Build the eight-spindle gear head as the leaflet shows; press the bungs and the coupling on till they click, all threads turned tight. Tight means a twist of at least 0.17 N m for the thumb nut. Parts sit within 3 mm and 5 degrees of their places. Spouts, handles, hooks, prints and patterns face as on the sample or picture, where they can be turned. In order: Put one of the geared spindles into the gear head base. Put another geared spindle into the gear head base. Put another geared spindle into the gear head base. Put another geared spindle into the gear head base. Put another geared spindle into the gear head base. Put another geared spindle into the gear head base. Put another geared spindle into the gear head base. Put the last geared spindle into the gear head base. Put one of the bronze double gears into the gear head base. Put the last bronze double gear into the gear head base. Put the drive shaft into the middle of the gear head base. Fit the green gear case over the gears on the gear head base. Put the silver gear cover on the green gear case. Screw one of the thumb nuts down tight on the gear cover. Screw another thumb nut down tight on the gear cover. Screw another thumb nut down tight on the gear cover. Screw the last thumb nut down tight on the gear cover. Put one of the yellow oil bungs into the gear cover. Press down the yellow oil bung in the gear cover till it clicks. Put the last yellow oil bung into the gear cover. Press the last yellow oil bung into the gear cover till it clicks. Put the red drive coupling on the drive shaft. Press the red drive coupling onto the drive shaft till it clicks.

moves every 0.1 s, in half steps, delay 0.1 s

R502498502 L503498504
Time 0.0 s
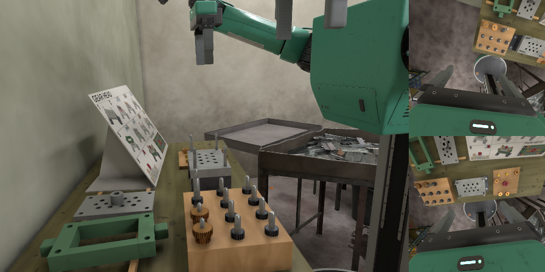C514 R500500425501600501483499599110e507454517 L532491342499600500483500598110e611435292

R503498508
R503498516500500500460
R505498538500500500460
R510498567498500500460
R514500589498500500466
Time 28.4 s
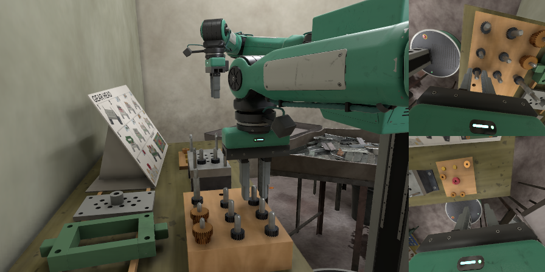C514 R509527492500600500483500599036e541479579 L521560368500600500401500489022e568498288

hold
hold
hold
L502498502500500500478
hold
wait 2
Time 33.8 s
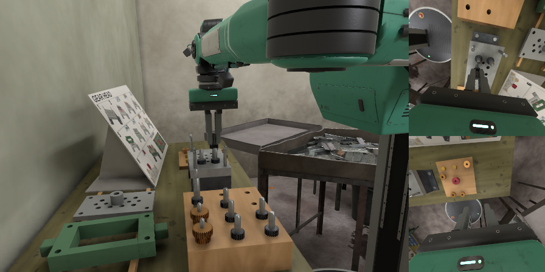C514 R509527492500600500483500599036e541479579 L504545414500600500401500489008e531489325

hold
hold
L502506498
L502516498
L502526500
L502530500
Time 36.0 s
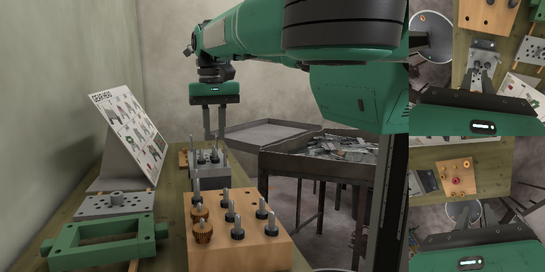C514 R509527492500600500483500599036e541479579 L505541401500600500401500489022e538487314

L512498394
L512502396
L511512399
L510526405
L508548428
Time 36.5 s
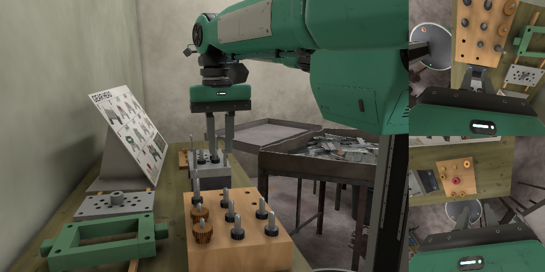C514 R509527492500600500483500599036e541480579 L507543376500600501401500489022e557490294

L506564452
L504564477
L503554493e504522497
L502536500e496508503
L500516500e496506503
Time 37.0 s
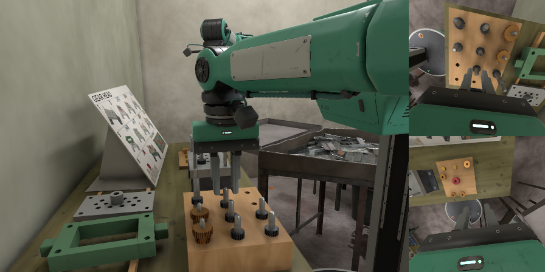C514 R509527492500600500483500599036e541479579 L508559367500600500401500489022e562496291

Le496502503
L502500502
hold
L502498500
hold
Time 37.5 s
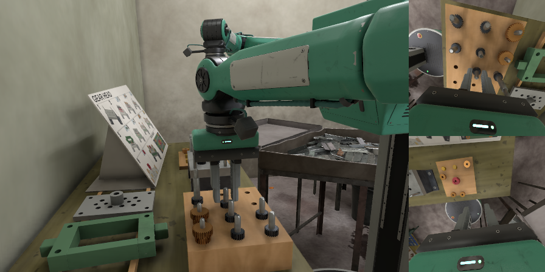C514 R509527492500600500483500599036e541479579 L508560367500600500401500489022e562496291

hold
L502498500500500502478
hold
L502498500500500500500
hold
L502492500
L502480500
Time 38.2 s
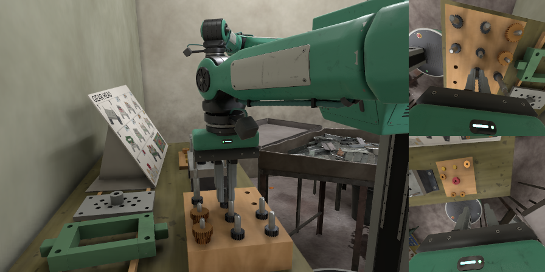C514 R509527492500600500483500599036e541479579 L508559367500600500401500489008e562496291

L502458500
L502432500
L499416508
L496408523
L490412544
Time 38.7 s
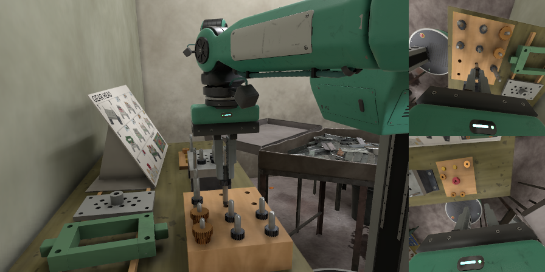C514 R509527491500600500483500599036e541479579 L507541369499600501401499489008e560488292

L485420566
L480434583e434462560
L476448594e429464571
L475468600e430474577
L475490602
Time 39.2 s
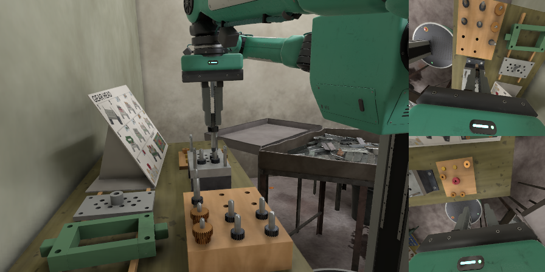C514 R509527492500600500483500599036e541479579 L502526389500600500401500489008e543479309

L476514596
L480540585
L486554561
L494558534
L498548513
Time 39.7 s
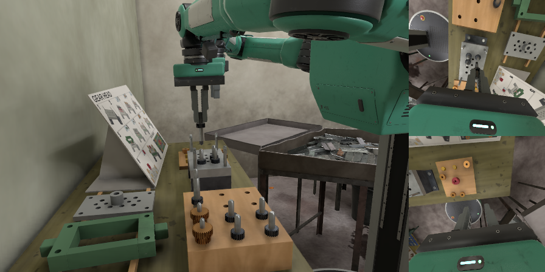C514 R509527492500600500483500599036e541479579 L496536412500600500401500489008e531483326

L502528502
L502512498
hold
hold
hold
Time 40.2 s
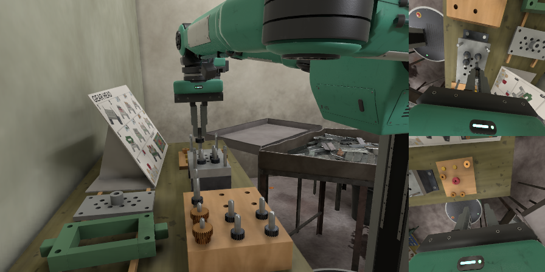C514 R509527492500600500483500599036e541479579 L496540413499600500401500489008e531486326

hold
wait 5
L504504497
L504510497
L504514497
L504514497
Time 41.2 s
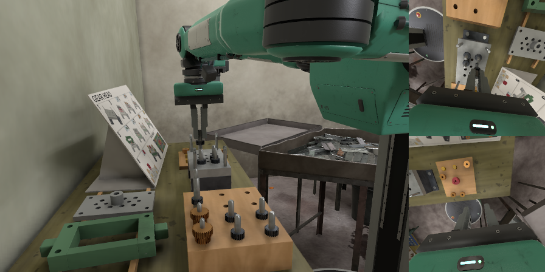C514 R509527492500600500483500599036e541479579 L496543412499600500401499489008e531487326

L502510500
hold
L500502500
L500500498
L503500495
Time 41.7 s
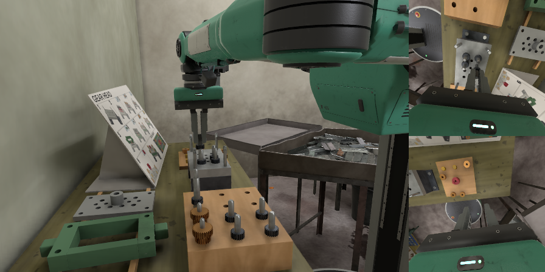C514 R509527492500600500483500599036e541479579 L496545413500600500401500489008e530488326

hold
L506498497
L506498499
L504500501
L502500502
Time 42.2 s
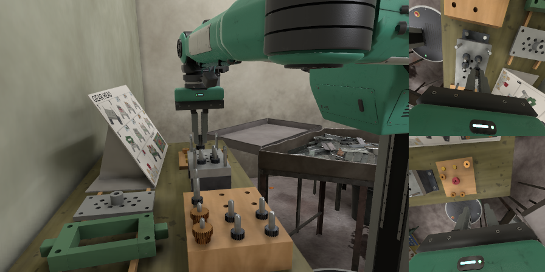C514 R509527492500600500483500599036e541479579 L496545413499600500401499489008e531488326

L502498500
L502498498
hold
hold
hold
L504506497
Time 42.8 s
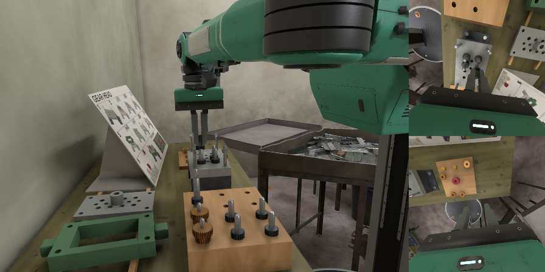C514 R509527492500600500483500599036e541479579 L496545413499600500401500489008e531488326

L504516497
L502526498
L502530498
L502524500
L504514499
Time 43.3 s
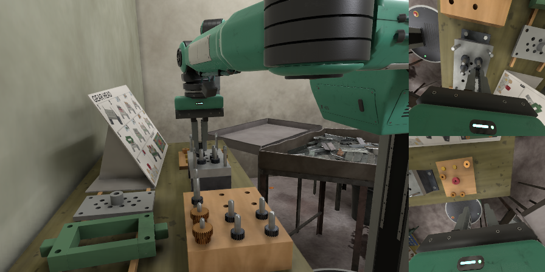C514 R509527492500600500483500599036e541479579 L496552413500600500401500489008e530492326

hold
L504502497500500500514
hold
L502500498
hold
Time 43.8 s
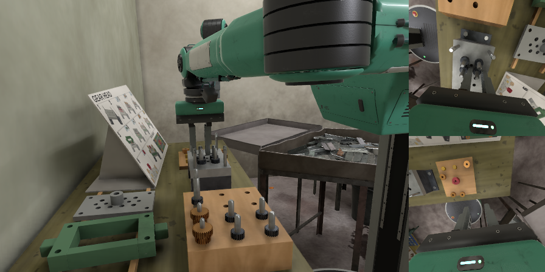C514 R509527492500600500483500599036e541479579 L496553412500600500401500489022e530492326

L502494500
L502484500
L502472498
L505456495e503470495
L510448486e506470491
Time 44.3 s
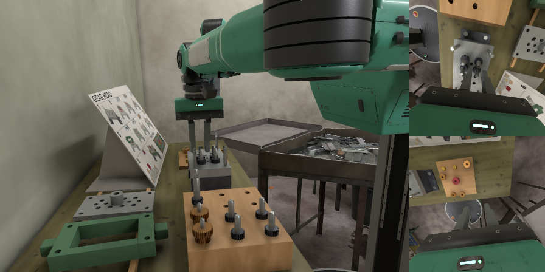C514 R509527492500600500483500599036e541479579 L496548412500600500401500489022e531489326

L518462464e520482466
L530484440
L540494418
L548498404
L550498402
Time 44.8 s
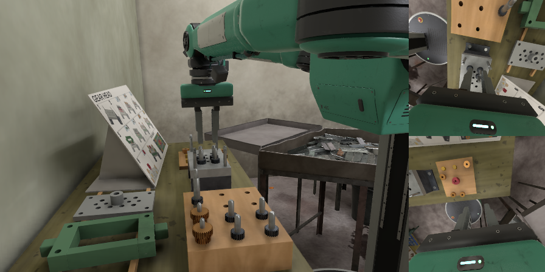C514 R509527492500600500483500599036e541479579 L504542395499600501401499489022e542486309

L550498402
L550500402
L550502402e589504429
L548508404e594502435
L545518411
